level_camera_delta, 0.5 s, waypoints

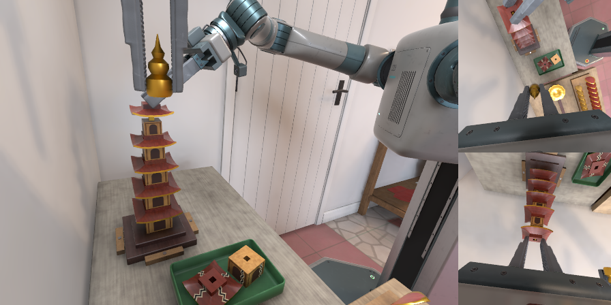R -149 68 454, -69 64 -34, 44 0 -90, 31. L -75 19 259, 0 100 -1, 97 0 23, 26. Base. Camera 396, 2 35 93, 100 -6 0

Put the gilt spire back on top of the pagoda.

R500513500500500500490 L500500500500500500474 B500500500
